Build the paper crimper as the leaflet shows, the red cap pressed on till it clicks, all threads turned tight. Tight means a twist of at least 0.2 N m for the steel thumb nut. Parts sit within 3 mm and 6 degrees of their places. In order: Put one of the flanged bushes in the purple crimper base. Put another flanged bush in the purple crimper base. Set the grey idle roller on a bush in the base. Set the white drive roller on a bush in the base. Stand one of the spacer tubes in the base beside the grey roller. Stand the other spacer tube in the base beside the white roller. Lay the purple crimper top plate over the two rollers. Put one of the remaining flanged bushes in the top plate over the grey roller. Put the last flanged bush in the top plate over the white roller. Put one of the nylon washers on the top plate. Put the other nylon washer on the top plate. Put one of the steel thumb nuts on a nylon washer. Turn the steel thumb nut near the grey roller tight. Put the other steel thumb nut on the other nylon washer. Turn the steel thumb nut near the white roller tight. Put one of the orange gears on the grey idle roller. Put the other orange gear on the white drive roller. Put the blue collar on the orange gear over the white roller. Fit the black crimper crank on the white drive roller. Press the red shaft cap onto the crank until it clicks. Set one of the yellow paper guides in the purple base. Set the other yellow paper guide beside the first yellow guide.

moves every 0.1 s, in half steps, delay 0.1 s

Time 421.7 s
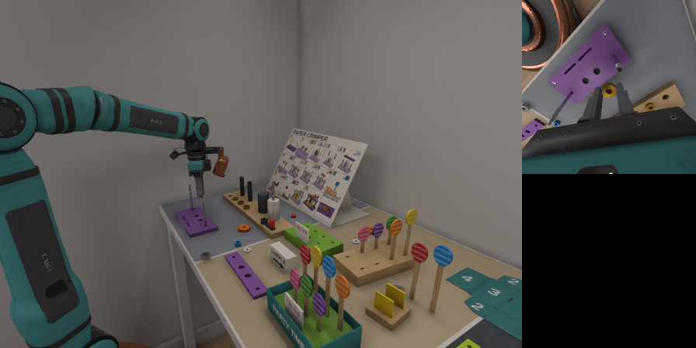C518 R442600500500600500502500600025

R481552470500564500500
R488550480500540500500
R494540489
R498528495
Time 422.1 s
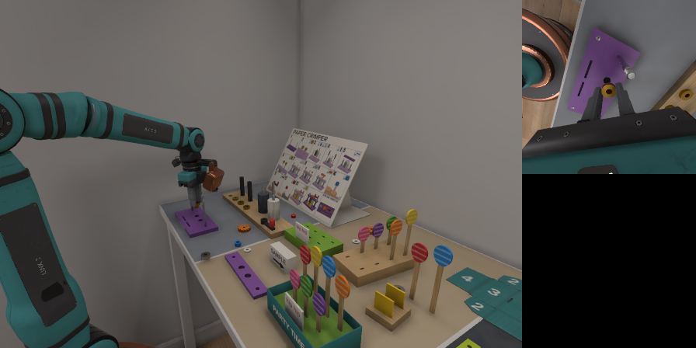C518 R439609495500600500542500591025

R499514498500502500500
hold
R499500498
hold
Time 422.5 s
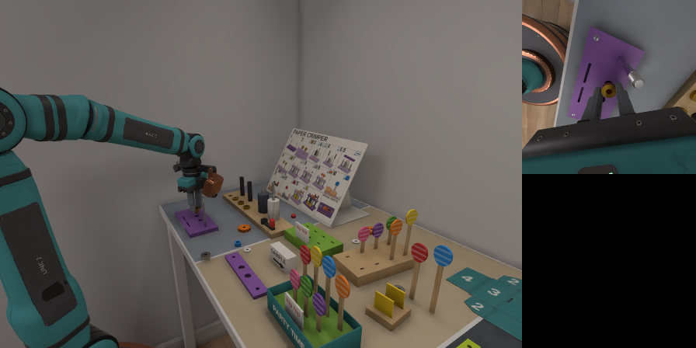C518 R438612494500600500543500590025

hold
R499498498
hold
R499498498500502500500
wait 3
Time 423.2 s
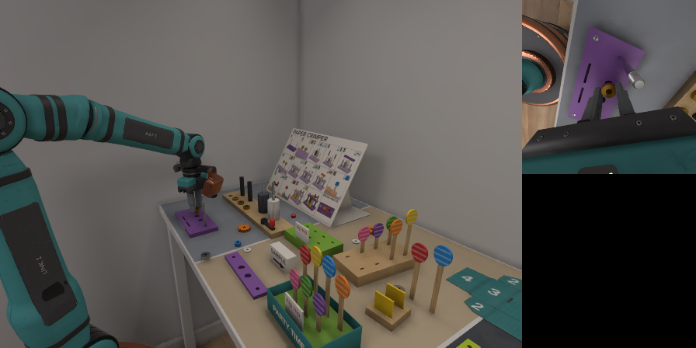C518 R438612494500600500544500590025

R498506496
R500514496
R500520496
R501520497
R499518498
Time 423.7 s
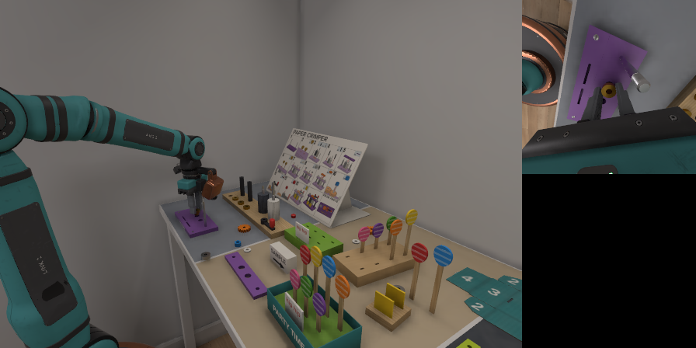C518 R438614494500600500544500590025

R499516498
R499512498
hold
hold
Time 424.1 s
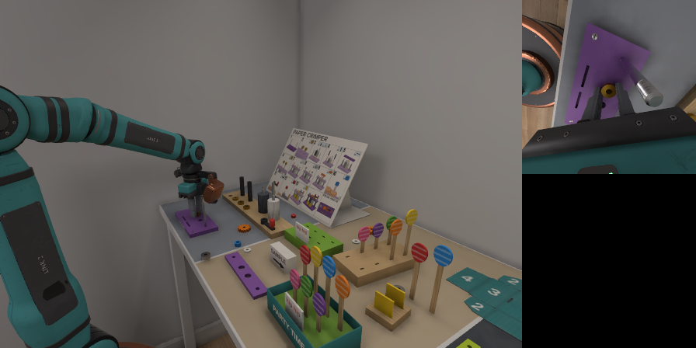C518 R439618494500600500544500590025

hold
R499498498499500498510
R499498498499500498508
hold
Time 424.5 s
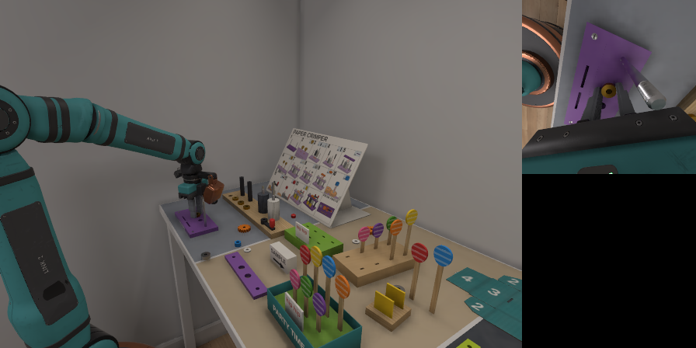C518 R439618494500600500544500590034

hold
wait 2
R499484498
R499470498
R502454499502498499500
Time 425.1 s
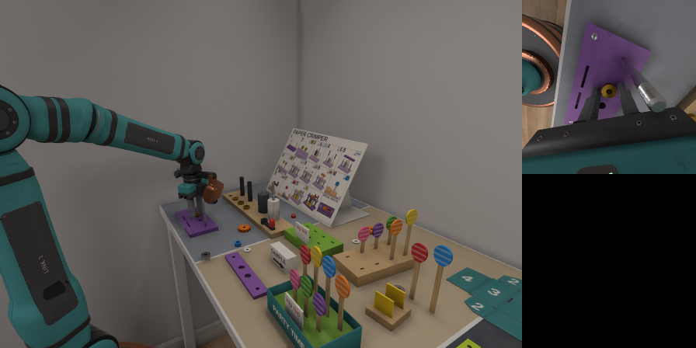C518 R439617494501600500544500590033

R507446501502496499500
R515444504500490500500
R524448504500484500500
R534454506500478500500
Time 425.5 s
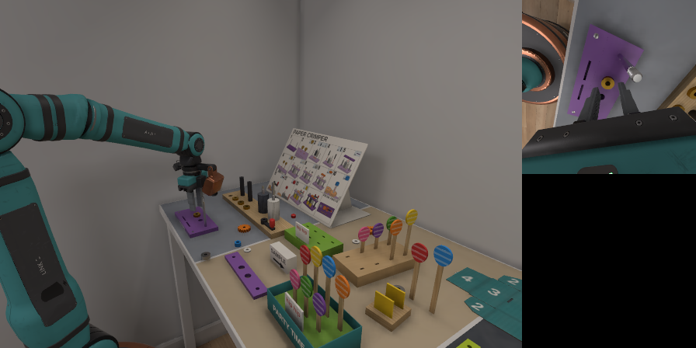C518 R440610494501600500542499591033

R543460508500472500503
R549466511500466500500
R557472512500462500500
R564480512500458500500
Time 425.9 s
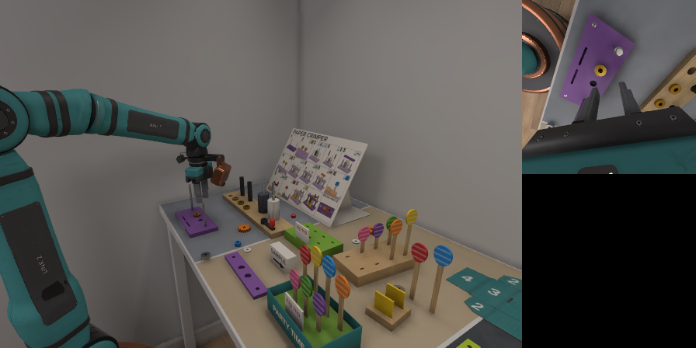C518 R446603496501600500528500596036

R567486513500456500500
R569490514500454500500
R570494515500454500500
R571496515500454500500
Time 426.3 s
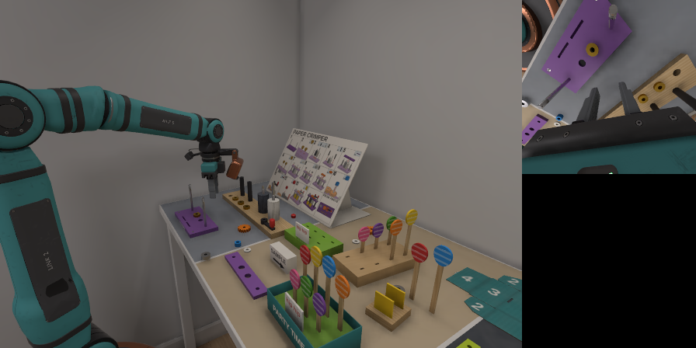C518 R458600498500600500501500600036

R570498514500454500500
R573502515500454500500
R574506516500454498500
R573512515500458498500
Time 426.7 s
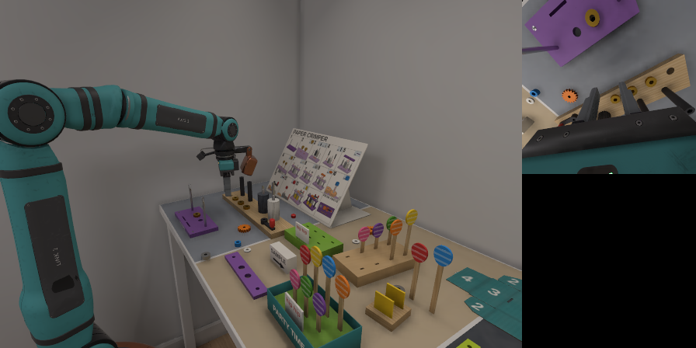C518 R470600501500600500474500597036

R567516514501462498500
R554524509500470500500
R540530509500478500500
R524532505
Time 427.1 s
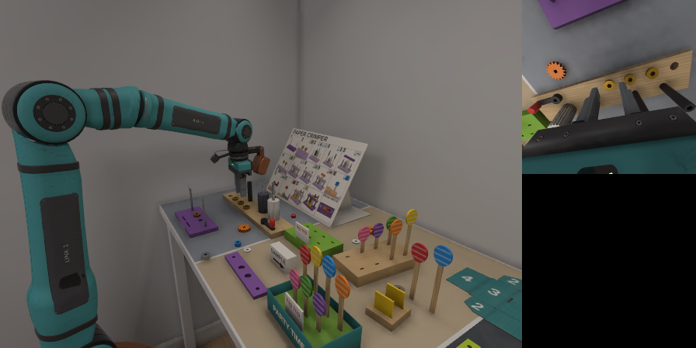C518 R480603503500600500456500590036

R512528502
R503520499
hold
hold
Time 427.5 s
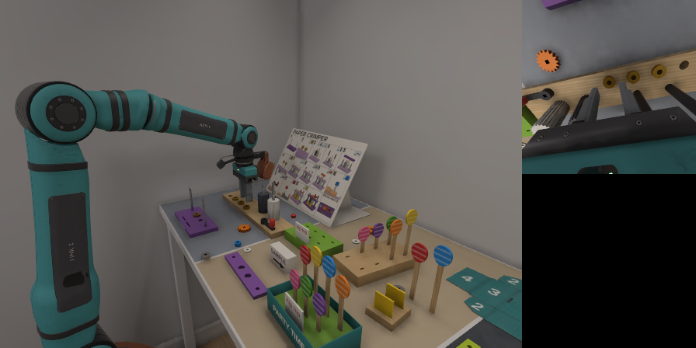C518 R483608504500600500451500587036

hold
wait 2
R501506498
R501518498
R501530498
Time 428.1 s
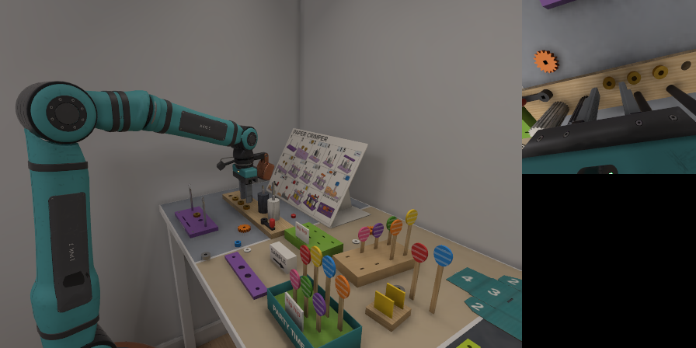C518 R483609504500600500452500588036

R498534499
R498530499
R498524499
R498514499
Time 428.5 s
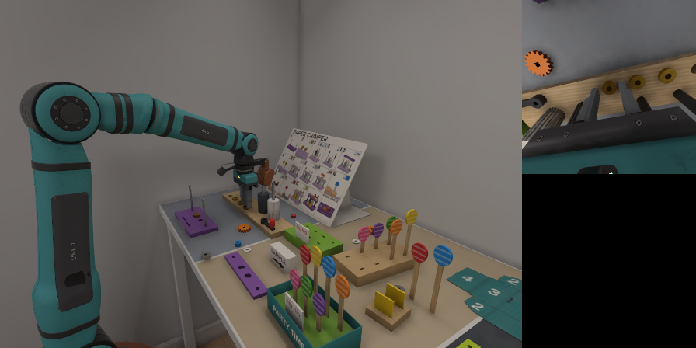C518 R483615504500600500452500588036

hold
hold
R498498499500500500482
hold
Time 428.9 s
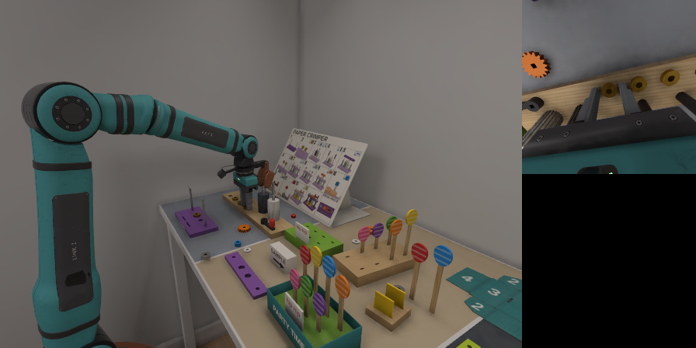C518 R483616504500600500452500588032

hold
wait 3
R499486497
R499472497
R496456498
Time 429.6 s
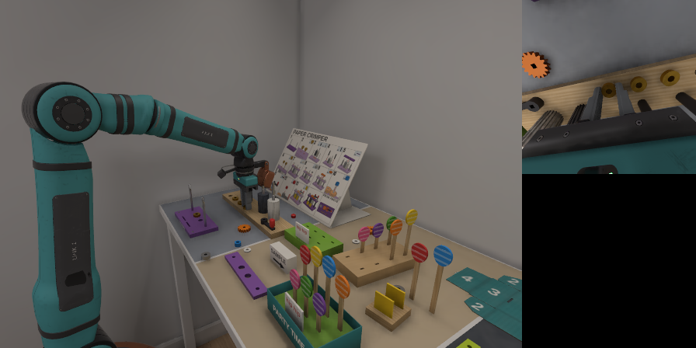C518 R483616504500600500452500588025

R493446496500498500500
R488442493500492500500
R483444490500486500500
R473450487500480500500
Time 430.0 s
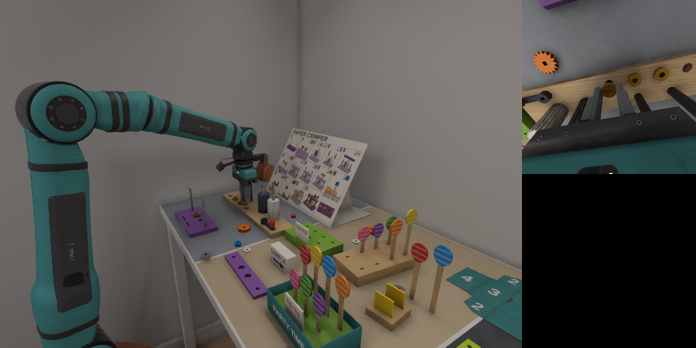C518 R483609504500600500450500587025

R465456484500474500500
R456462479500470500500
R449468475500466500500
R443476472500462500500
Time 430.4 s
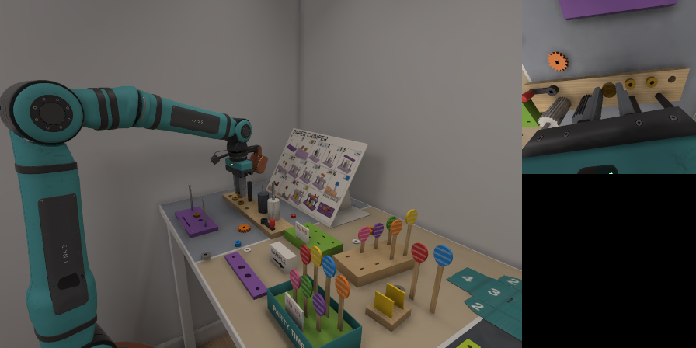C518 R477601501500600500437500578025

R438480468500458500500
R435486469500456500500
R435492468500456500500
R435496468501456502500
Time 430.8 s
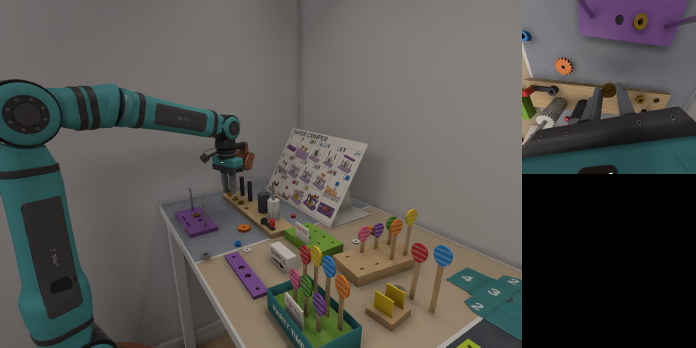C518 R468598497501600500423501564025

R435502468501456502500
R435504468500456500500
R434510467500456500500
R437516470500458500500
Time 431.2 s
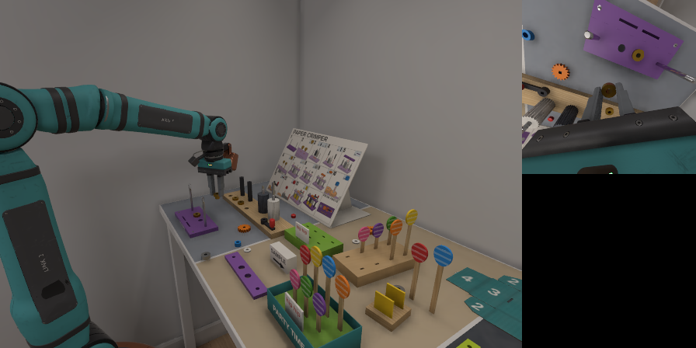C518 R456598491501600500408500539025

R444522472500464500500
R452528475501470502500
R460534482501474502500
R470540484500480500500
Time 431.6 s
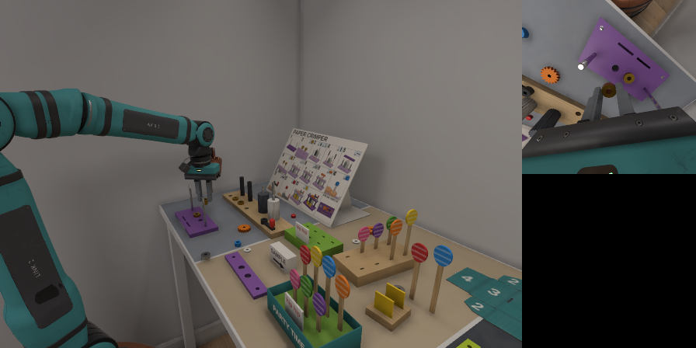C518 R447603487500600500402500519025

R477546488500484500500
R487540492
R493532495
R496520498
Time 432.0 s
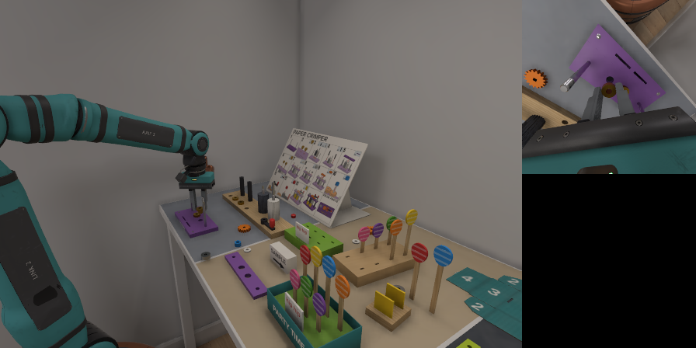C518 R444610485500600500401500511025

R498512498
hold
hold
hold
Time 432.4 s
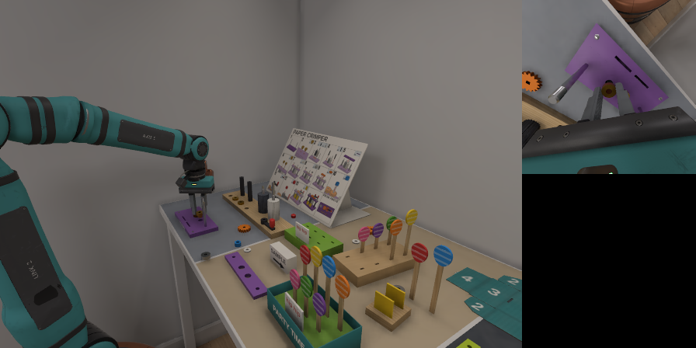C518 R443612485500600500401500511025

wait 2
R500506500
R500514500
R500520500
R500522498
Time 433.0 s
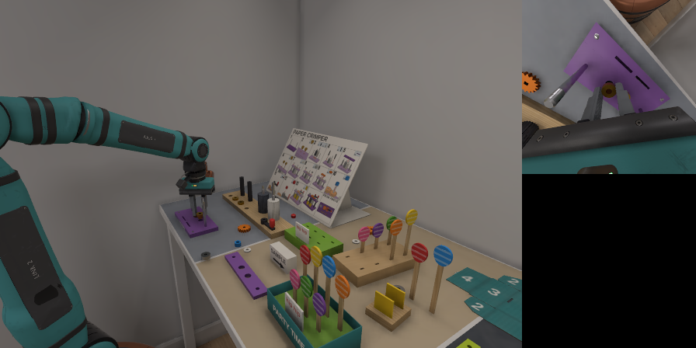C518 R444614485500600500401500511025

R498520498
R498516498
R500512498
R500504498
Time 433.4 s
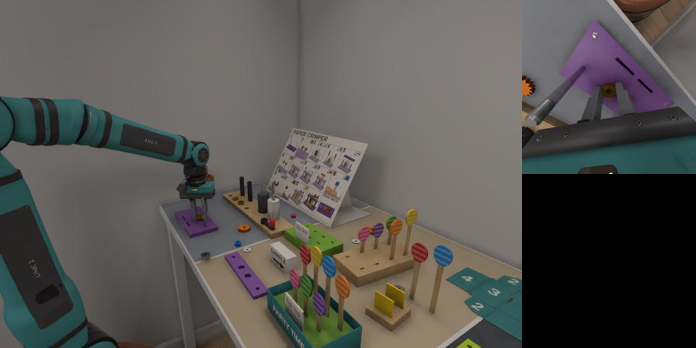C518 R444617485500600500401500511025

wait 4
R498500500
hold
hold
R500500498500500500510
R500500498500500500508
hold
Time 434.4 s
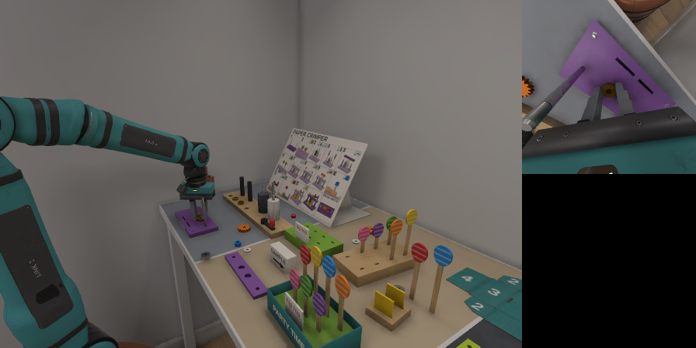C518 R444618485500600500401500511034

hold
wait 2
R498484500
R498466500
R500440500
